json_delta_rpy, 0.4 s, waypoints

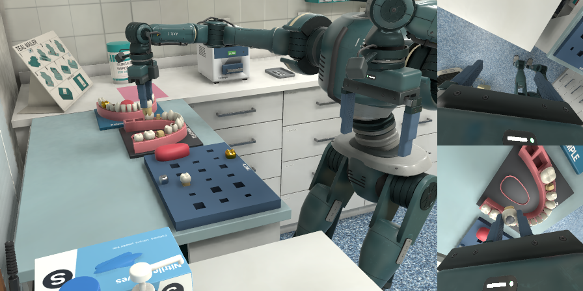R 496 -436 140, 0 1 -100, -74 -67 0, 28. L 391 329 251, 0 0 -100, 0 -100 0, 110. Base. Camera 953 765 530, -47 -79 -40, -85 52 -3

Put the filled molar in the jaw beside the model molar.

{"right": {"position": {"x": -10.9, "y": -75.4, "z": 0.0}, "rotation": {"roll": -0.1, "pitch": -0.1, "yaw": 17.7}, "grip": 0.01}, "left": {"position": {"x": 0.3, "y": 0.1, "z": -0.6}}, "base": {"forward": -0.3, "left": -0.3, "turn_left": 0.0}}
